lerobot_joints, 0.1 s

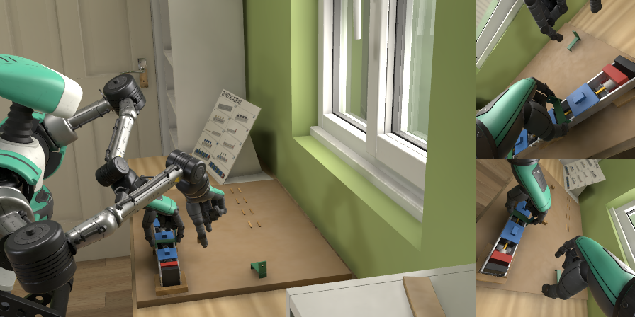R joints 97 71 -68 112 106 -67 -39, 523 -204 140, 16 -4 -99, 26 97 0, 41, tips 15 9 125, 15 85 126, 6 44 74, -10 40 66, -21 39 59. L joints 133 7 -108 118 70 -84 111, 437 -70 75, 5 10 -99, -100 1 -5, 32, tips 16 -13 124, 15 -75 125, 6 -45 62, -11 -43 56, -22 -42 51. Torso joints 121. Base. Camera 395 -1399 686, 16 94 -30, 98 -18 -4
{"right_j1.pos": 97.4, "right_j2.pos": 70.6, "right_j3.pos": -68.3, "right_j4.pos": 111.7, "right_j5.pos": 106.2, "right_j6.pos": -67.3, "right_j7.pos": -38.7, "right_grip.pos": 42, "right_thumb_x.pos": 15.1, "right_thumb_y.pos": 8.6, "right_thumb_z.pos": 124.5, "right_index_x.pos": 14.7, "right_index_y.pos": 84.9, "right_index_z.pos": 125.6, "right_middle_x.pos": 6.1, "right_middle_y.pos": 43.9, "right_middle_z.pos": 73.8, "right_ring_x.pos": -9.8, "right_ring_y.pos": 40.4, "right_ring_z.pos": 66.0, "right_little_x.pos": -21.4, "right_little_y.pos": 39.4, "right_little_z.pos": 59.3, "left_j1.pos": 132.6, "left_j2.pos": 7.1, "left_j3.pos": -108.0, "left_j4.pos": 117.6, "left_j5.pos": 69.6, "left_j6.pos": -83.7, "left_j7.pos": 110.7, "left_grip.pos": 33, "left_thumb_x.pos": 16.2, "left_thumb_y.pos": -13.1, "left_thumb_z.pos": 124.1, "left_index_x.pos": 15.3, "left_index_y.pos": -75.4, "left_index_z.pos": 125.3, "left_middle_x.pos": 6.4, "left_middle_y.pos": -44.7, "left_middle_z.pos": 62.3, "left_ring_x.pos": -10.5, "left_ring_y.pos": -42.5, "left_ring_z.pos": 55.7, "left_little_x.pos": -22.0, "left_little_y.pos": -41.8, "left_little_z.pos": 50.8, "t1.pos": 121.2, "forward.pos": 0.0, "left.pos": 0.0, "turn_left.pos": 0.0}

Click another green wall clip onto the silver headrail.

{"right_j1.pos": 97.2, "right_j2.pos": 70.6, "right_j3.pos": -68.3, "right_j4.pos": 111.4, "right_j5.pos": 106.3, "right_j6.pos": -67.3, "right_j7.pos": -39.0, "right_grip.pos": 42, "right_thumb_x.pos": 15.1, "right_thumb_y.pos": 9.0, "right_thumb_z.pos": 124.5, "right_index_x.pos": 14.8, "right_index_y.pos": 85.1, "right_index_z.pos": 125.6, "right_middle_x.pos": 6.1, "right_middle_y.pos": 44.0, "right_middle_z.pos": 73.4, "right_ring_x.pos": -9.9, "right_ring_y.pos": 40.6, "right_ring_z.pos": 65.6, "right_little_x.pos": -21.0, "right_little_y.pos": 39.4, "right_little_z.pos": 59.4, "left_j1.pos": 132.8, "left_j2.pos": 3.1, "left_j3.pos": -109.5, "left_j4.pos": 115.8, "left_j5.pos": 69.3, "left_j6.pos": -86.1, "left_j7.pos": 111.0, "left_grip.pos": 17, "left_thumb_x.pos": 17.9, "left_thumb_y.pos": -33.5, "left_thumb_z.pos": 121.0, "left_index_x.pos": 17.8, "left_index_y.pos": -53.7, "left_index_z.pos": 120.3, "left_middle_x.pos": 6.3, "left_middle_y.pos": -44.6, "left_middle_z.pos": 63.0, "left_ring_x.pos": -10.3, "left_ring_y.pos": -42.4, "left_ring_z.pos": 55.8, "left_little_x.pos": -21.4, "left_little_y.pos": -41.3, "left_little_z.pos": 51.2, "t1.pos": 121.2, "forward.pos": 0.0, "left.pos": -0.1, "turn_left.pos": 0.0}
